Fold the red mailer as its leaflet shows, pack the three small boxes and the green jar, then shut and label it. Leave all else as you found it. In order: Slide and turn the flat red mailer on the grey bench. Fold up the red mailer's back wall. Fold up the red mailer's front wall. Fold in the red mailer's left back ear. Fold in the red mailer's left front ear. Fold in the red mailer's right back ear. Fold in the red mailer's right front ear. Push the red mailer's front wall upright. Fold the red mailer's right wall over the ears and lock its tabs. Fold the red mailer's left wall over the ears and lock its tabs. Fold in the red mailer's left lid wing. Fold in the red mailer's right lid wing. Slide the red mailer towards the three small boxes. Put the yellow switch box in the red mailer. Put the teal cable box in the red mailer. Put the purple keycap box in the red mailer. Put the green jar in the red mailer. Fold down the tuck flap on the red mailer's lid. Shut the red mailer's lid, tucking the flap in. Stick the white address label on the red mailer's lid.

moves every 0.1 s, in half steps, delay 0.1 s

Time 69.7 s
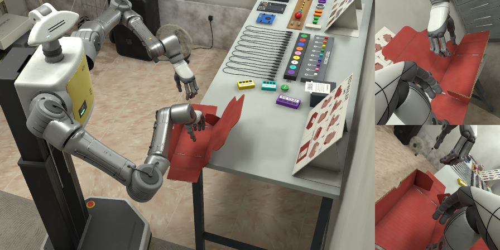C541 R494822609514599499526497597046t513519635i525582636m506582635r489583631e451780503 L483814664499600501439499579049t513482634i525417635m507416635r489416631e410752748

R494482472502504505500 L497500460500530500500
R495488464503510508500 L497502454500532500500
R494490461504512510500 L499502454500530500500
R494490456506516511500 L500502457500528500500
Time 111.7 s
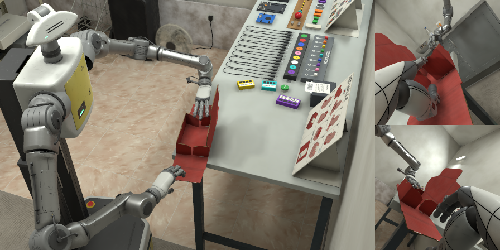C541 R472845553541571557542430558055t513515634i525587635m506587635r488587631e378795460 L503851665504589455515544589075t525427606i534339596m506332608r475338597e428791724

R500580494515500489500
R500584504515500491500
R502574512510502491500
R505556519507502494500
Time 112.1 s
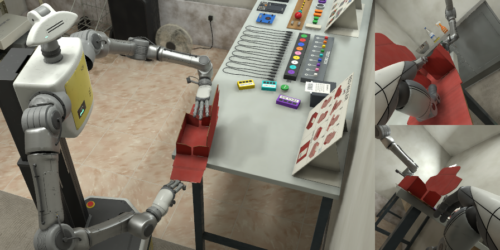C541 R472860554546563563537422551055t513515634i525587635m506587635r488587631e380804468 L503851665504589455515544589075t525427606i534339596m506332608r475338597e428791724

R518528540
R529506555
R521498539498500499500
hold
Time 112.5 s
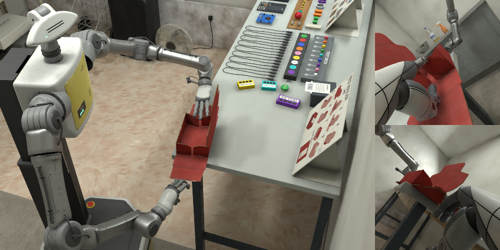C541 R477864563547561564536421549055t513515634i525587635m506586635r488587631e384810475 L503851665504589455515544589075t525427606i534339596m506332608r475338597e428791724

R499498502
hold
R499492502
R501468503499494502500
